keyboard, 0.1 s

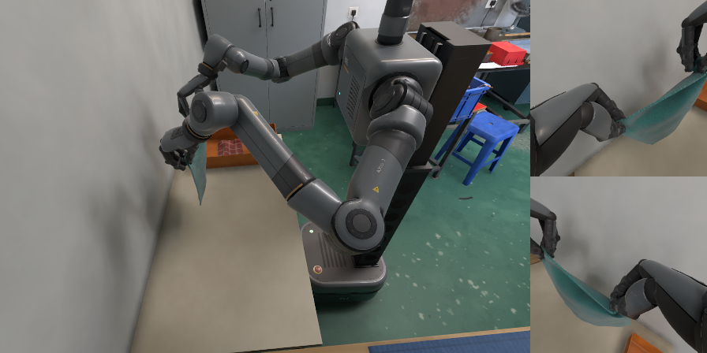R -247 449 716, 0 94 -35, -97 -9 -25, 1, tips 18 36 124, 24 53 126, 6 54 125, -13 48 121. L -232 447 519, -7 98 18, 99 9 -9, 0, tips 14 -38 124, 24 -50 125, 6 -49 124, -13 -48 121. Base. Camera 780, -3 71 70, 100 4 0

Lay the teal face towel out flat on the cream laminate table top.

R> z6 thumb -2 -18 5 index 2 15 3 middle 0 8 1 ring -1 7 0
